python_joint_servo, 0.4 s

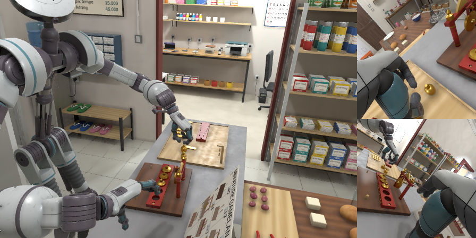R joints 22 50 -2 97 108 -66 -64, 620 -355 994, 22 44 -87, 37 79 49, 119, tips 21 -14 152, 30 130 154, 6 130 154. L joints 46 54 -48 120 36 -65 39, 619 198 941, 5 -2 -100, -95 30 -5, 4, tips 24 -41 133, 27 -76 135, 9 -54 93. Torso joints 544. Base. Camera 909 -969 1620, -24 88 -41, 96 28 4
right.servo_j([0.385, 0.878, -0.042, 1.696, 1.891, -1.156, -1.118])
right.gripper.move(0.119)
right.move_thumb(0.021, -0.014, 0.152)
right.move_index(0.030, 0.130, 0.154)
right.move_middle(0.006, 0.130, 0.154)
left.servo_j([0.797, 0.950, -0.839, 2.100, 0.636, -1.127, 0.679])
left.gripper.move(0.004)
left.move_thumb(0.024, -0.041, 0.133)
left.move_index(0.027, -0.076, 0.135)
left.move_middle(0.009, -0.054, 0.093)
torso.move(0.544)
base.move(0.000, 0.000, 0.000)

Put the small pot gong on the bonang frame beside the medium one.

right.servo_j([0.386, 0.878, -0.044, 1.694, 1.890, -1.158, -1.117])
right.move_middle(0.006, 0.130, 0.155)
left.servo_j([0.738, 1.022, -0.819, 2.057, 0.643, -1.025, 0.675])
left.move_index(0.026, -0.075, 0.135)
left.move_middle(0.009, -0.055, 0.092)
